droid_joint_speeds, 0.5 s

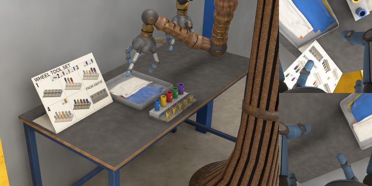R joints 36 67 -104 122 63 -90 76, 491 -39 258, 1 1 -100, 98 20 1, 100, tips 0 -59 179, 146 0 157, 0 60 179, -146 0 157. L joints -68 30 103 135 -23 -115 -39, 480 350 258, 21 0 -98, -96 -20 -20, 100, tips 0 60 179, 146 0 157, 0 -60 179, -146 0 157. Torso joints 600. Base. Camera -775 1910 1166, 55 -69 -47, -78 -63 0

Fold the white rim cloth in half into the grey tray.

[0.00, 0.00, 0.00, 0.00, 0.00, 0.00, 0.00, 0.49, 0.000, 0.000, 0.000, 0.000, 0.000, 0.000, 0.000, 0.000, 0.000, 0.000, 0.000, 0.000, 0.00, 0.00, 0.01, 0.00, 0.00, 0.00, -0.01, 0.49, 0.000, 0.000, 0.000, 0.000, 0.000, 0.000, 0.000, 0.000, 0.000, 0.000, 0.000, 0.000, 0.001, 0.000, 0.000, 0.000]
